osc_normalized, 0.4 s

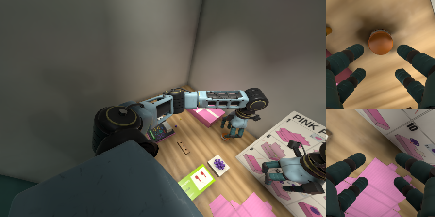R 478 -56 116, 0 0 -100, 64 -76 0, 36, tips 19 -26 131, 19 26 131, -19 26 131, -19 -26 131. L 545 165 68, -3 1 -100, -54 -84 1, 41, tips 18 28 131, 19 -29 131, -19 -28 131, -19 28 131. Base. Head 60 46. Camera 96 69 564, 35 60 -72, 86 -51 0

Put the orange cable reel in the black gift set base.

[0.000, 0.000, 0.000, 0.000, 0.000, 0.000, 0.36, 0.000, 0.000, 0.000, 0.000, 0.000, 0.000, 0.000, 0.000, 0.000, 0.000, 0.000, 0.000, 0.013, -0.011, -0.053, -0.001, -0.001, 0.021, 0.28, 0.000, 0.000, 0.000, 0.000, 0.000, 0.000, 0.000, 0.000, 0.000, 0.000, 0.000, 0.000, 0.000, 0.000, 0.000, 0.000, 0.000]
